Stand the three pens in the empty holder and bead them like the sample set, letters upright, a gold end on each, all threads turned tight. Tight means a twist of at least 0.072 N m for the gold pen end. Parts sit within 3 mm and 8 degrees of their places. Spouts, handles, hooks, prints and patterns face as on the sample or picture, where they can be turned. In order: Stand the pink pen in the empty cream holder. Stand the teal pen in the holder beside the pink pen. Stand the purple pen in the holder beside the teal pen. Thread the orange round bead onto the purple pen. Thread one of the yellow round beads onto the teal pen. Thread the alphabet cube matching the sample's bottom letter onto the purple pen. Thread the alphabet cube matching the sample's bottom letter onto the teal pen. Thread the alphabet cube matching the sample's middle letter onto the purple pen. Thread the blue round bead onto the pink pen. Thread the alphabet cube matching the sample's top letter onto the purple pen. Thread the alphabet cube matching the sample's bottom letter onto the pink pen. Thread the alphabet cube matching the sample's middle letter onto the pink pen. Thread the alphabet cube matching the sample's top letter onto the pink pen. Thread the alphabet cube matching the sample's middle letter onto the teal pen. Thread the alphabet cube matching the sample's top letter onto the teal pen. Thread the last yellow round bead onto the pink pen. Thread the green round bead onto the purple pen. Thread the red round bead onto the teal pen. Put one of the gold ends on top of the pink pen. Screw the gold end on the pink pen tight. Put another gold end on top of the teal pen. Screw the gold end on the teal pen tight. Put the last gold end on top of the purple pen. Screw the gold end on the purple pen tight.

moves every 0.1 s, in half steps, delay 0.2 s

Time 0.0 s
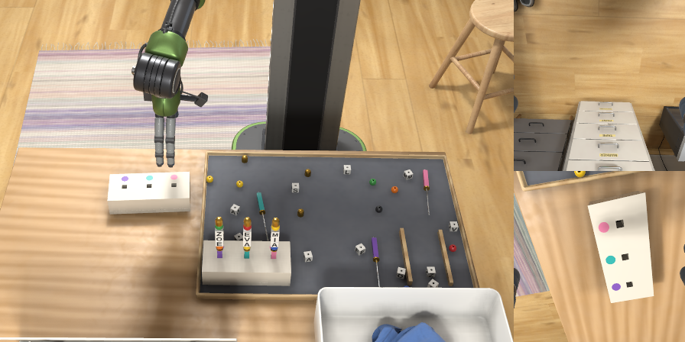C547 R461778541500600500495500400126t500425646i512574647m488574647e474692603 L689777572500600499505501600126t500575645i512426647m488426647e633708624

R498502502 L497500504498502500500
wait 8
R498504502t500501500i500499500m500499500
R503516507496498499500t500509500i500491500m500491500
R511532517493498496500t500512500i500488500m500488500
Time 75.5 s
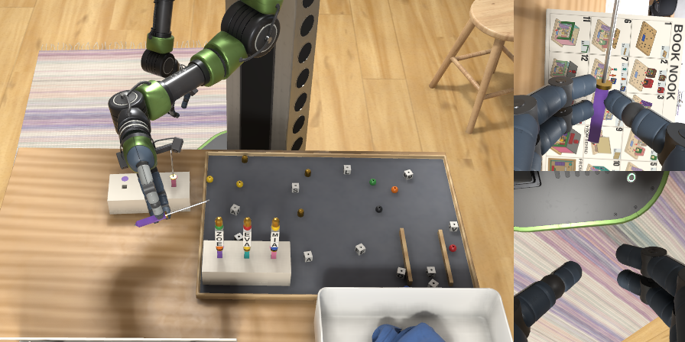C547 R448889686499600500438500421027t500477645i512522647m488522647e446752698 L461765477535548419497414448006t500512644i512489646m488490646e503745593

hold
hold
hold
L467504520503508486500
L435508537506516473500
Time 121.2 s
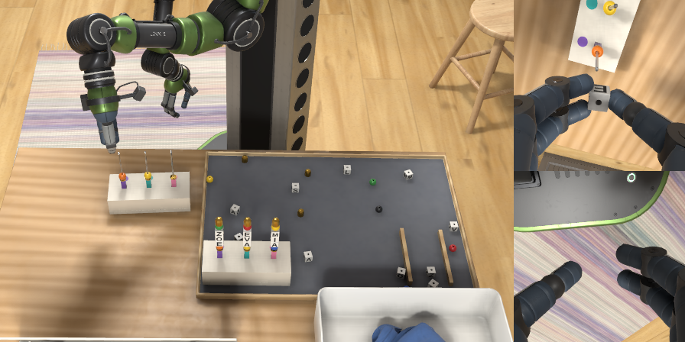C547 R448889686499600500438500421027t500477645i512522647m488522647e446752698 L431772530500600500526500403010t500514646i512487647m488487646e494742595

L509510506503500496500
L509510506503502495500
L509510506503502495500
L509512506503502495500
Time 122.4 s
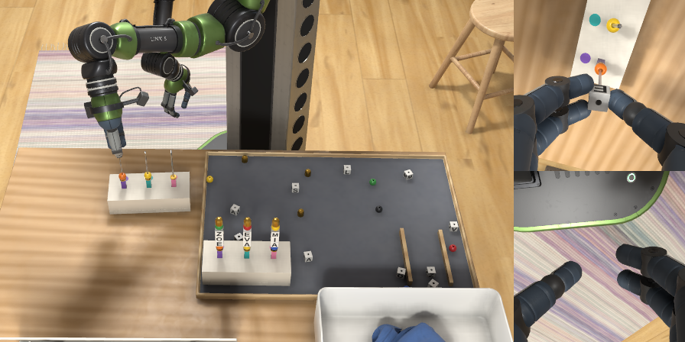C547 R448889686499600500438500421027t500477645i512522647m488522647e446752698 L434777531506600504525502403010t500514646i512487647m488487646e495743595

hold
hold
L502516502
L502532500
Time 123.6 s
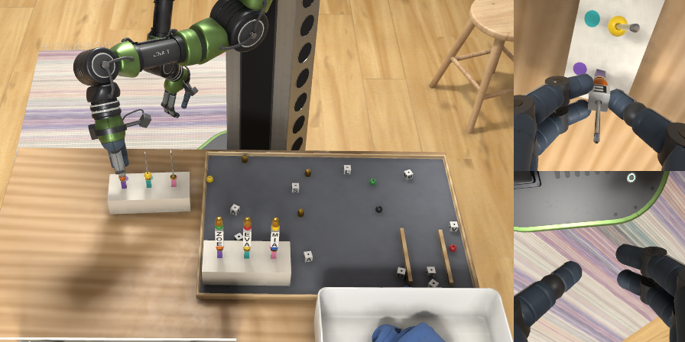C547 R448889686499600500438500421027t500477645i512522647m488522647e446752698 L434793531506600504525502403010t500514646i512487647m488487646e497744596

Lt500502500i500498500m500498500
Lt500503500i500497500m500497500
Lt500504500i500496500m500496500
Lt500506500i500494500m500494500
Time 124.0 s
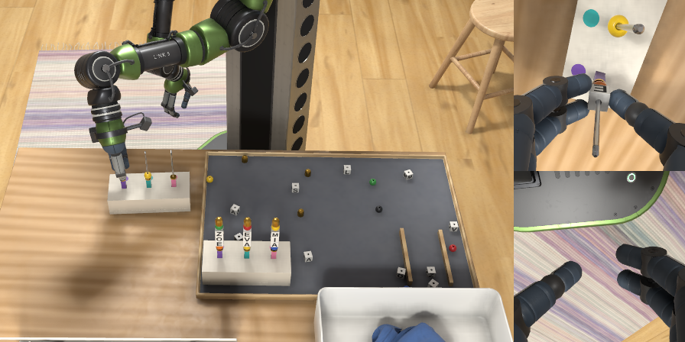C547 R448889686499600500438500421027t500477645i512522647m488522647e446752698 L434794531506600504525502403014t500516646i512485647m488485647e497744596

Lt500504500m500496500
hold
Li500499499
hold
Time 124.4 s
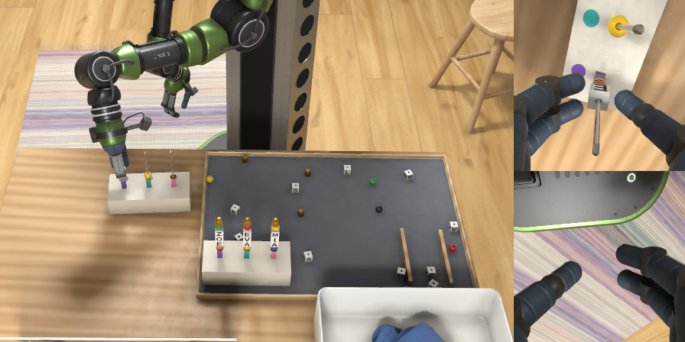C547 R448889686499600500438500421027t500477645i512522647m488522647e446752698 L434794531506600504525502403025t500521646i512480647m488480647e497744596

hold
L502488502
L502474502
L500454502
L500438500
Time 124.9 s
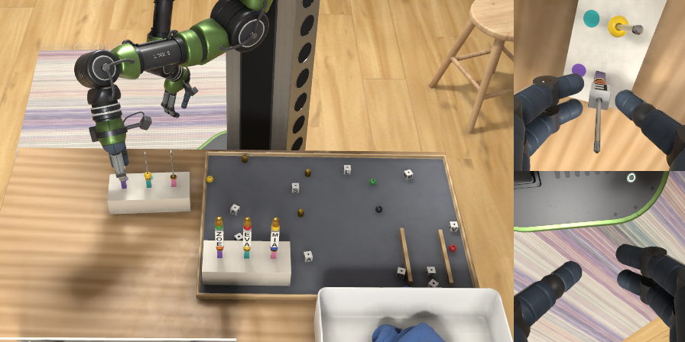C547 R448889686499600500438500421027t500477645i512522647m488522647e446752698 L434793531506600504525502403025t500522646i512479646m488479647e497744596

L502426500
L504420501500498500500
L512420500500492500500
L527426497500484500500
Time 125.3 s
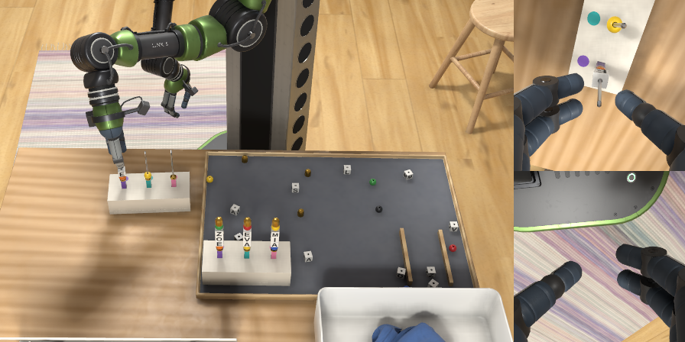C547 R448889686499600500438500421027t500477645i512522647m488522647e446752698 L434781531505600504525502403025t500522646i512479646m488479647e496743596

L560452494500476500500
L592480491498470500500
L613504487498466502500
L619514486498466502500
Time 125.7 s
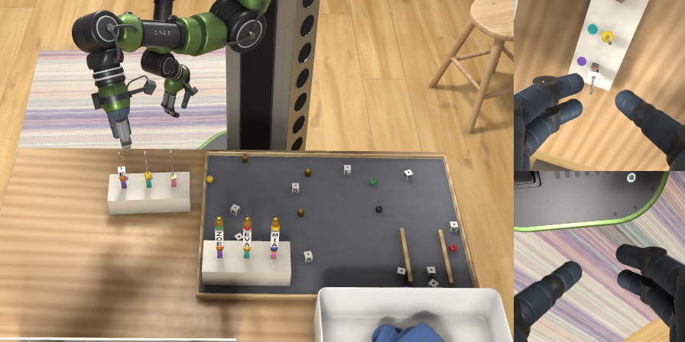C547 R448889686499600500438500421027t500477645i512522647m488522647e446752698 L440770531504600504535502407025t500522646i512479646m488479647e496743594

L621518487498466500500
L619520488498466500500
L619524488498466500500
L617528488498466500500
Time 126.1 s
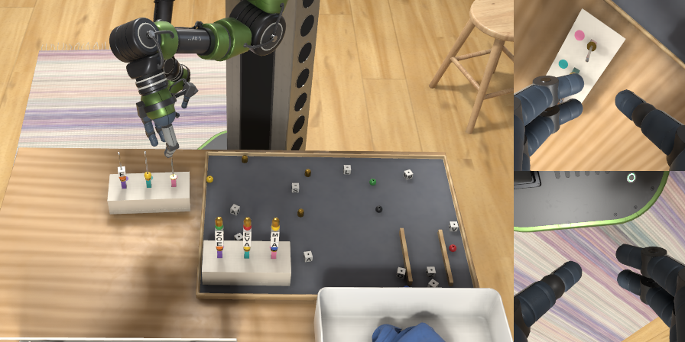C547 R448888686499600500438500421027t500477645i512522647m488522647e446752698 L462772528503600503555501416025t500522646i512479646m488479647e506747597

L613538489496466499500
L606552490496466501500
L592572491498466502500
L575588493498468502500
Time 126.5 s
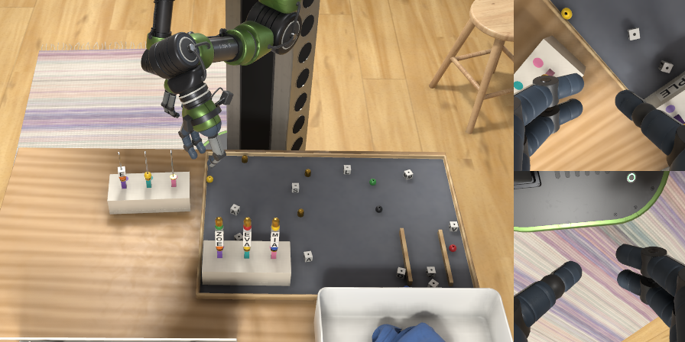C547 R448888686499600500438500421027t500477645i512522647m488522647e446752698 L483777525502600502571500430025t500522646i512479646m488479647e516750601

L552598497498468500500
L531598498496472499500
L516582499498478500500
L508560502498488500500
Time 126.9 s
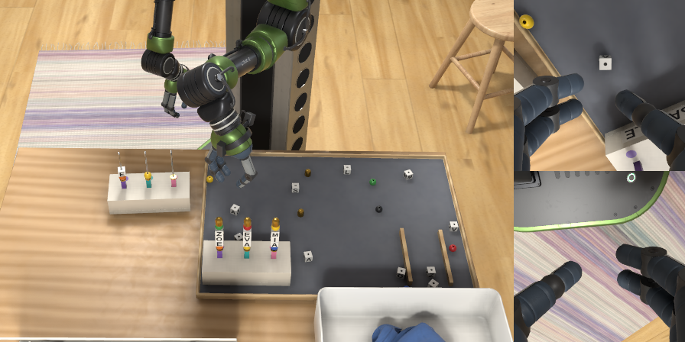C547 R448888686499600500438500421027t500477645i512522647m488522647e446752698 L495793523500600501584501446025t500522646i512479646m488479647e522751606

L502532500498494500500
hold
hold
hold
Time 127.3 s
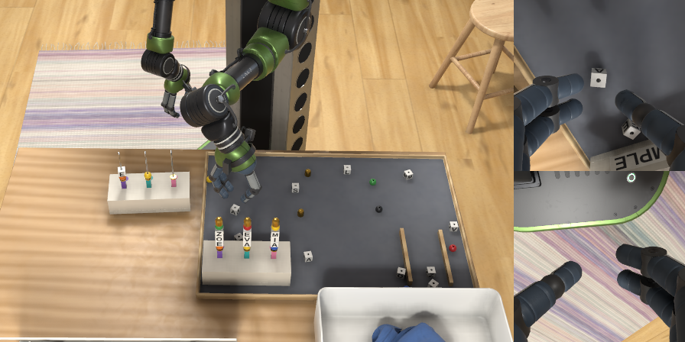C547 R448888686499600500438500421027t500477645i512522647m488522647e446752698 L496803523500600500588500453025t500522646i512479646m488479647e522751607

hold
hold
L500500502
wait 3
L500514502
L500530502
L500546500
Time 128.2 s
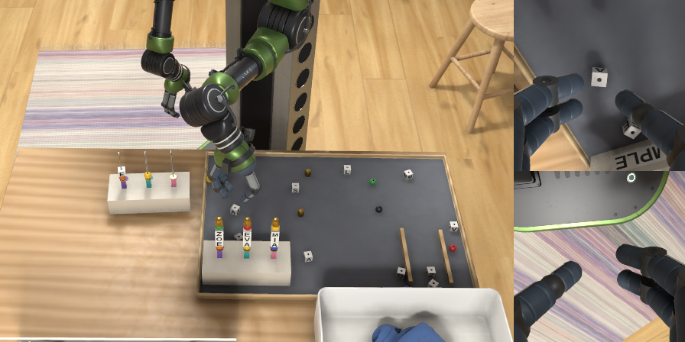C547 R448888686499600500438500421027t500477645i512522647m488522647e446752698 L496803523500600500588500453025t500522646i512479646m488479647e522751607

L502552500
L502548500500500502500
L502538502
L500522502
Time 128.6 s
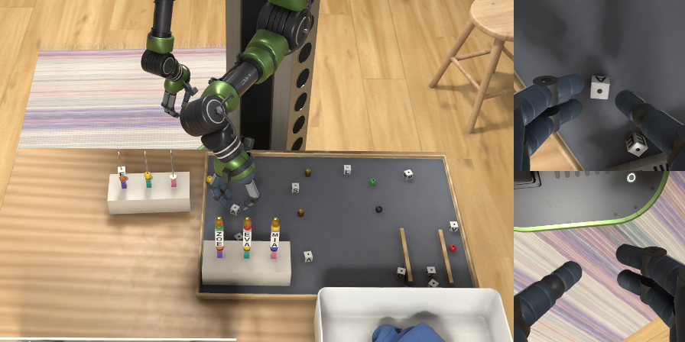C547 R448888686499600500438500421027t500477645i512522647m488522647e446752698 L496810523500600500588500453025t500522646i512479646m488479647e522751606

L500510502
hold
Lt500495500i500503500m500504500
Lt500494500i500504500m500505500
Li500504500m500505500
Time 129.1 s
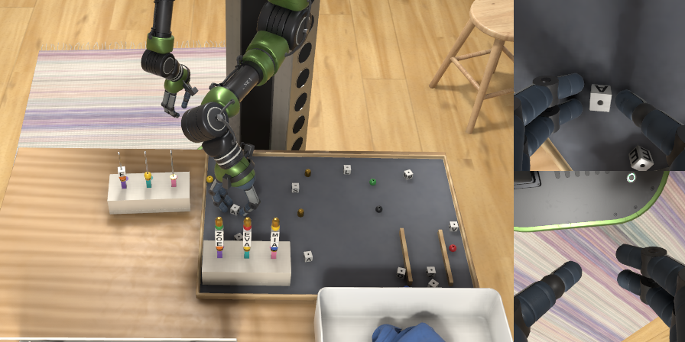C547 R448888686499600500438500421027t500477645i512522647m488522647e446752698 L496814523500600500588500453025t500522646i512479646m488479647e522751606

Lt500494499i500504500m500505500
Lt500494500i500504500m500505500
Lt500494500i500504500m500505500
Lt500499500i500499500m500501500
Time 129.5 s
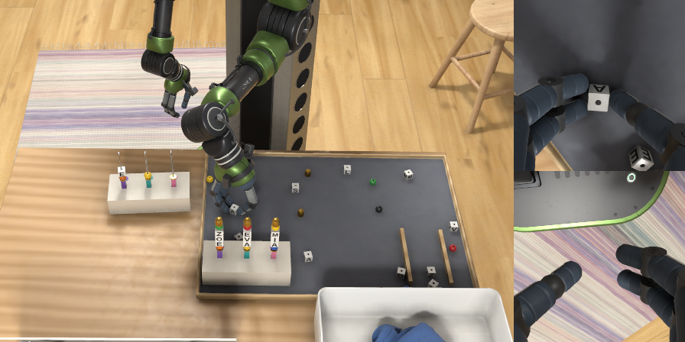C547 R448888686499600500438500421027t500477645i512522647m488522647e446752698 L496814523500600500588500453015t500516646i512483646m488484647e522751606

Lt500496498i500502499m500503498
Lt500493496i500505498m500506497
Lt500491496i500507498m500508497
hold
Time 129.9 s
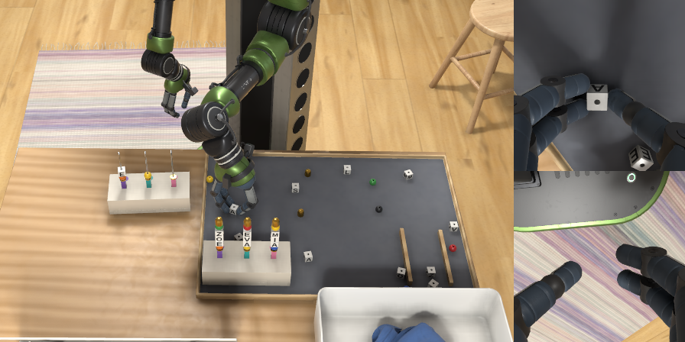C547 R448888686499600500438500421027t500477645i512522647m488522647e446752698 L496814523500600500588500453012t500514646i512484647m488485647e522751606

Lm500508497
hold
hold
L502486500
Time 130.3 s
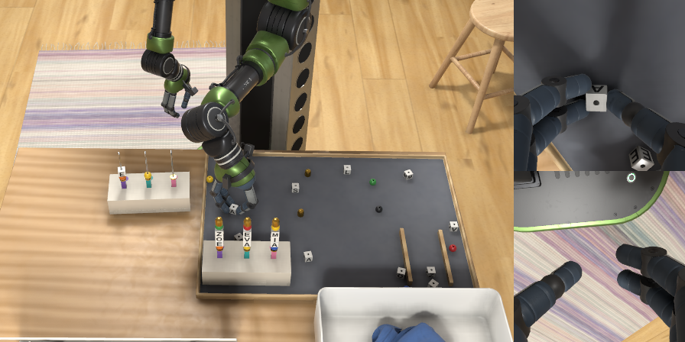C547 R448888686499600500438500421027t500477645i512522647m488522647e446752698 L496814523500600500588500453010t500513645i512485646m488485647e522751606

L500466500500502500500
L500436502500512500500
L495412503500526500500
L487394503500536500500
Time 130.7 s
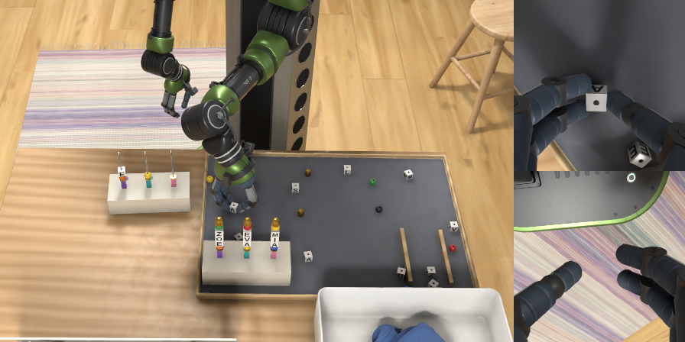C547 R448888686499600500438500421027t500477645i512522647m488522647e446752698 L496812523500600500588500453010t500513645i512485646m488485647e522751607

L476388505500540500500
L460390508500542500500
L443398510500542500500
L423412515500542500500
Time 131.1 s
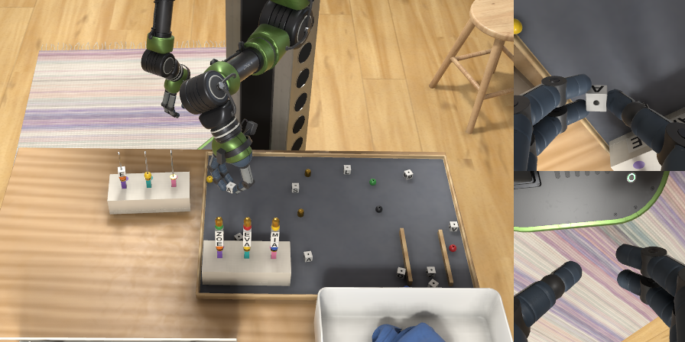C547 R448888686499600500438500421027t500477645i512522647m488522647e446752698 L494794523500600500578500437010t500513645i512485646m488485647e523752608

L409428516500542500500
L396448519502542500500
L388462519502542500500
L383472521500542500500
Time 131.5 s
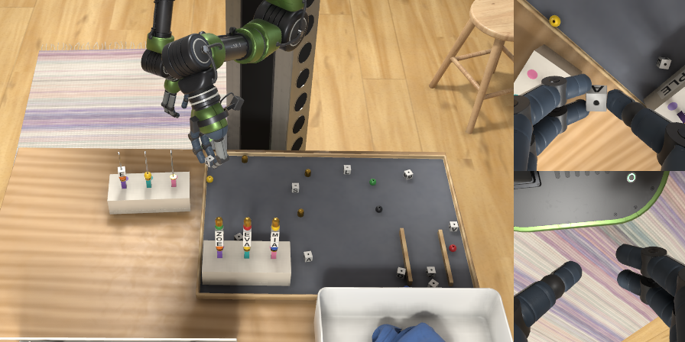C547 R448888686499600500438500421027t500477645i512522647m488522647e446752698 L481777525500600500558500419010t500513645i512485646m488485647e519751605

L381476520500542500500
L385482521500542502500
L398490519500538502500
L430510514500530502500
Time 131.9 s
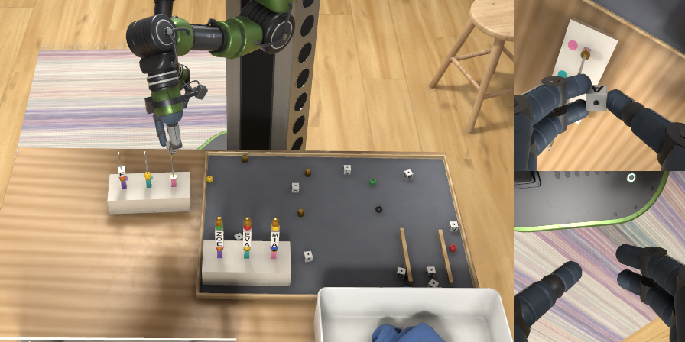C547 R448888686499600500438500421027t500477645i512522647m488522647e446752698 L460770529501600500535500406010t500513645i512485646m488485647e511749601

L461524508500520502500
L485524503
L497512504502504500500
L502504502500502500500
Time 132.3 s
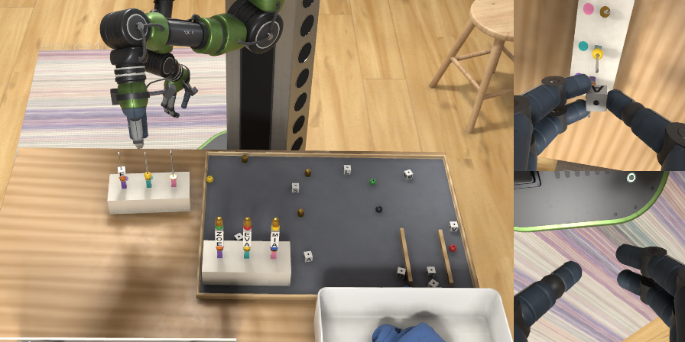C547 R448889686499600500438500421027t500477645i512522647m488522647e446752698 L445771532501600500515500401010t500513645i512485646m488485647e505747600

hold
hold
hold
hold
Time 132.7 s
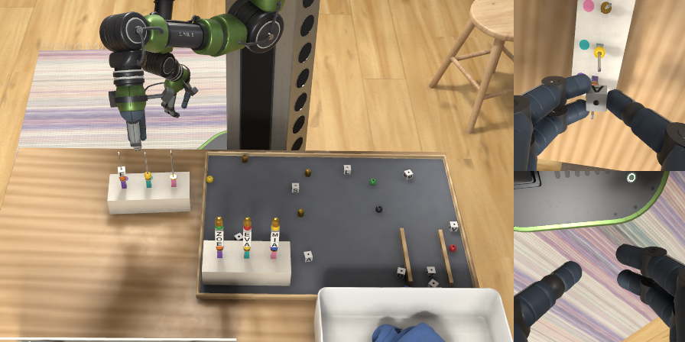C547 R448888686499600500438500421027t500477645i512522647m488522647e446752698 L445772532501600500513500401010t500513645i512485646m488485647e505747600

hold
L504502501
hold
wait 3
L504504501
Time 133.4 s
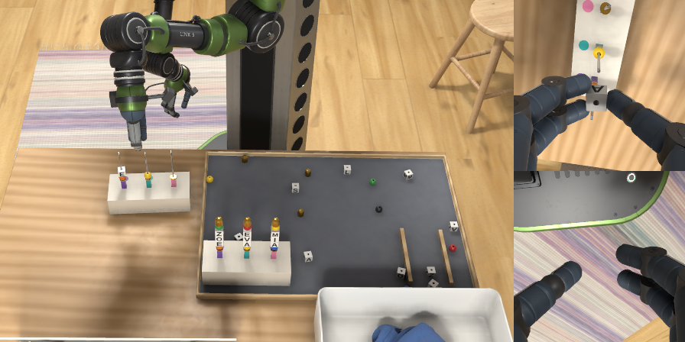C547 R448889686499600500438500421027t500477645i512522647m488522647e446752698 L445772532500600500513500401010t500513645i512485646m488485647e506747600

L508506502502500500500
L510508502
L512508502t500493497i500507497
L512510502
L510510502
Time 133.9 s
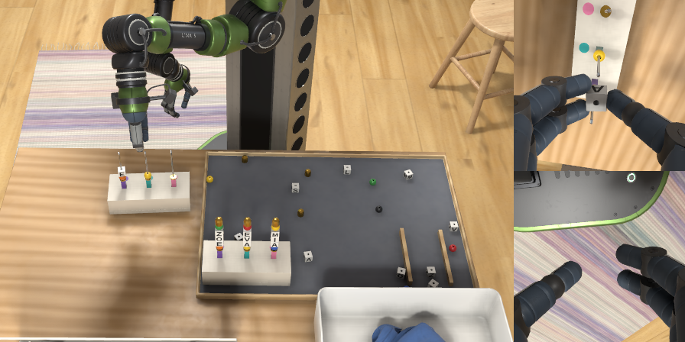C547 R448889686499600500438500421027t500477645i512522647m488522647e446752698 L446773532500600501513501401010t500513645i512485646m488485647e506748600

L510510502
L508510502502500502500
L505510503
L504510503
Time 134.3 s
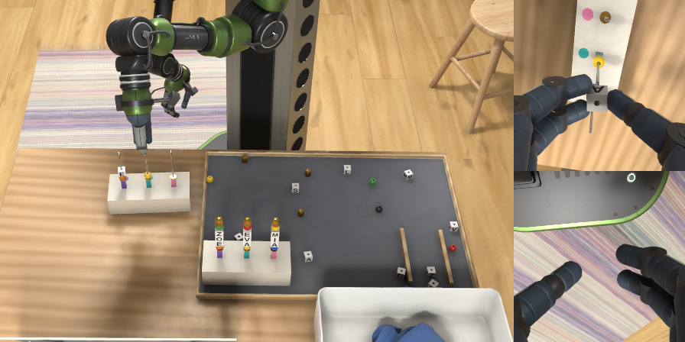C547 R448888686499600500438500421027t500477645i512522647m488522647e446752698 L448775532500600501513501401010t500513645i512486646m488486646e508748601

L502512502
L502512500
L502510500
L502508500
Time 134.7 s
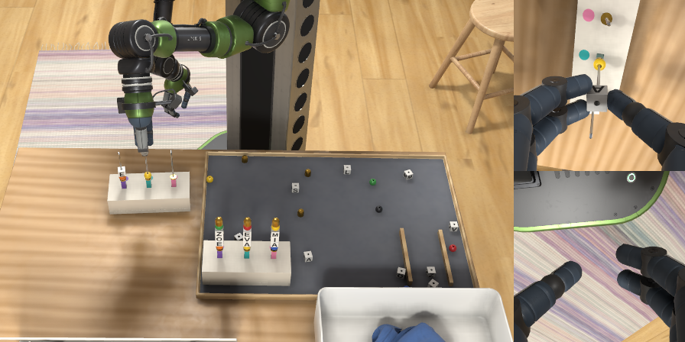C547 R448888686499600500438500421027t500477645i512522647m488522647e446752698 L448777532499600502513502401010t500513645i512486646m488486646e509748602

L502506502
hold
hold
hold
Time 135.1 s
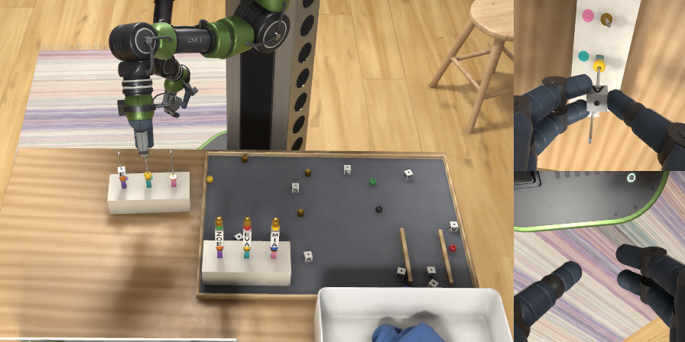C547 R448888686499600500438500421027t500477645i512522647m488522647e446752698 L448778532500600502513502401010t500513645i512486646m488486646e509749602

L502516500
L502532500
L502548500
L502556502
L500554502
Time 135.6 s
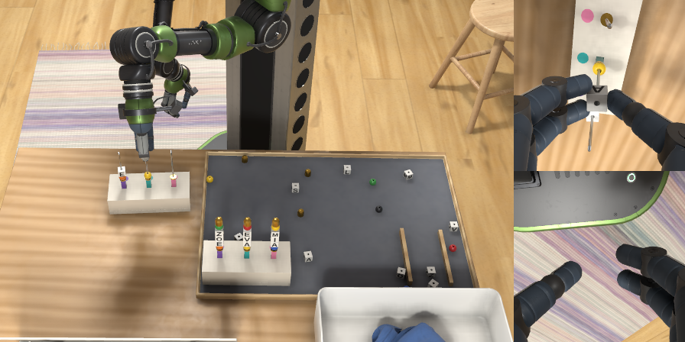C547 R448889686499600500438500421027t500477645i512522647m488522647e446752698 L448781532500600502513502401010t500513645i512486646m488486646e509749602

L502550502
L502540500
L502530500t500494498i500504499m500506499
Lt500498499i500501499m500502499
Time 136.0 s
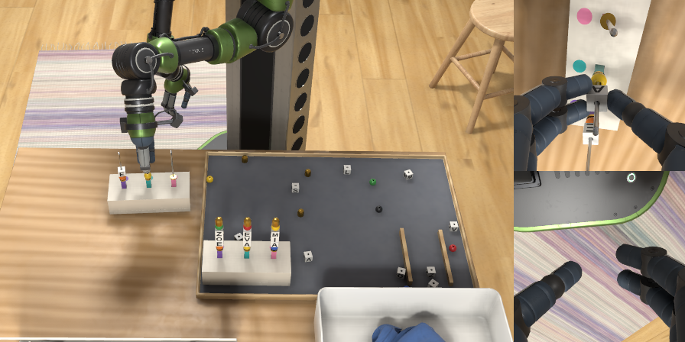C547 R448888686499600500438500421027t500477645i512522647m488522647e446752698 L448791532500600502513502401010t500513645i512486646m488486646e511749604

L502508502t500501500i500499500m500499500
Lt500502500i500498500m500498500
Lt500503500i500497500m500497500
Lt500504500i500496500m500496500
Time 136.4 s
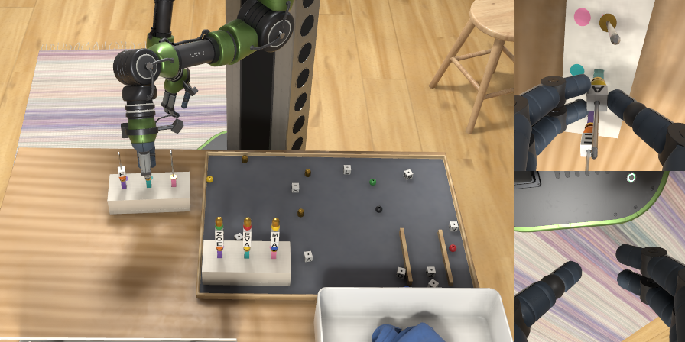C547 R448888686499600500438500421027t500477645i512522647m488522647e446752698 L448794532500600502513502401013t500514645i512484646m488485647e511749604

Lt500506500i500496500m500496500
Li500498500
hold
hold
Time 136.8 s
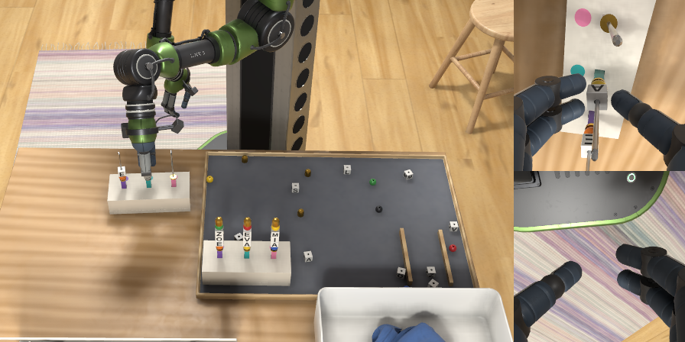C547 R448888686499600500438500421027t500477645i512522647m488522647e446752698 L448794532499600502513502401022t500519645i512481646m488481647e512750604

Li500499501
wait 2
L502490500
L502476500
L500454500
L500438502
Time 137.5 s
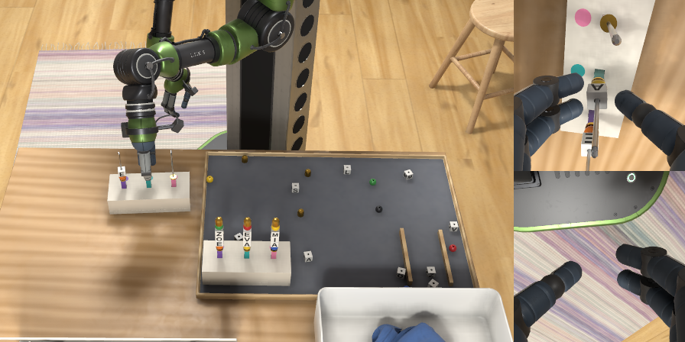C547 R448889686499600500438500421027t500477645i512522647m488522647e446752698 L448793532499600502513502401025t500521645i512479647m488480647e511750604

L500426502
L504422501
L513420497500494498500
L531426490500488498500
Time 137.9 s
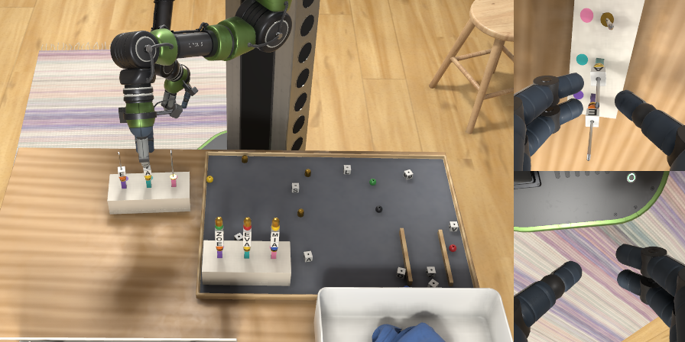C547 R448889686499600500438500421027t500477645i512522647m488522647e446752698 L448781532499600502513502401025t500521645i512479647m488480647e510749603

L563452481500480500500
L594482469500474500500
L616508461500472500500
L621518458498472498500
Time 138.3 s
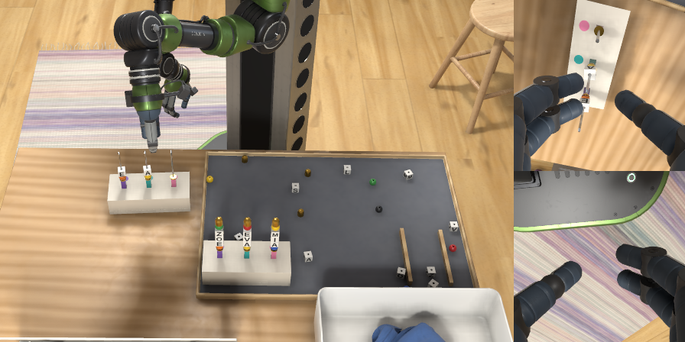C547 R448889686499600500438500421027t500477645i512522647m488522647e446752698 L455769530499600502521502402025t500521645i512479647m488480647e509748600

L621522458498472498500
L619524459498470498500
L619524459500470500500
L621524460500472500500
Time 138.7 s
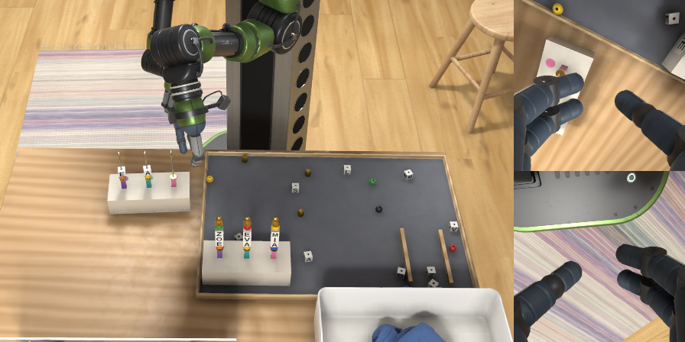C547 R448888686499600500438500421027t500477645i512522647m488522647e446752698 L477772521499600501538501408025t500521645i512479647m488480647e516750602

L621522460498472498500
L619522459498472498500
L619522459498472498500
L619522458498472498500
